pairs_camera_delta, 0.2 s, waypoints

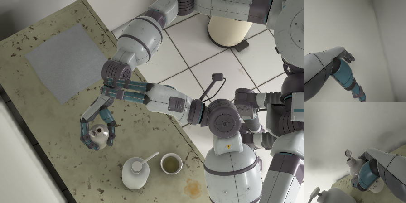R -172 144 1463, 27 96 3, -95 27 -18, 26, tips 20 33 151, 31 80 153, 6 80 153. L -62 -33 1098, -79 -19 58, 58 9 81, 119, tips 21 14 152, 30 -128 154, 6 -130 155. Camera 1565, 9 -35 -93

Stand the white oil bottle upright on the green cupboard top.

R: position x=-33 y=+13 z=+8 rotation rx=-2.8 ry=-0.2 rz=-1.8 grip=-15 thumb thumb_x=+4 thumb_y=+25 thumb_z=-7 index index_x=-1 index_y=-18 index_z=-5 middle middle_x=+0 middle_y=-8 middle_z=-3 | L: position x=+1 y=+0 z=+0 rotation rx=+0.0 ry=+0.1 rz=+0.1 grip=-1 thumb thumb_x=+0 thumb_y=+0 thumb_z=+0 index index_x=+0 index_y=-1 index_z=-1 middle middle_x=+0 middle_y=+0 middle_z=+0
